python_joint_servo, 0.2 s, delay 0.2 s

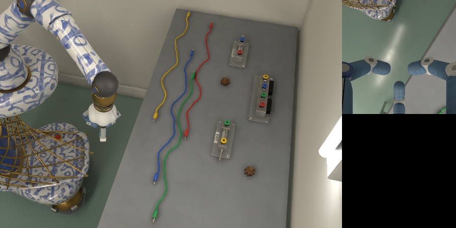R joints 18 41 -35 82 17 74 -26, 415 -326 150, -19 7 -98, 86 -47 -20, 29, tips 0 -22 133, 19 11 132, -19 11 132. Torso joints 528. Base. Camera 559 -1014 1174, 8 57 -82, 99 -13 0
arm.servo_j([0.307, 0.712, -0.620, 1.436, 0.299, 1.298, -0.456])
arm.gripper.move(0.029)
arm.move_thumb(0.000, -0.022, 0.133)
arm.move_index(0.019, 0.011, 0.132)
arm.move_middle(-0.019, 0.011, 0.132)
torso.move(0.528)
base.move(0.000, 0.000, 0.000)

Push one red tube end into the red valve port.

arm.servo_j([0.306, 0.713, -0.619, 1.434, 0.299, 1.299, -0.455])
arm.move_index(0.019, 0.011, 0.133)
arm.move_middle(-0.019, 0.011, 0.133)
base.move(0.057, 0.006, 0.000)
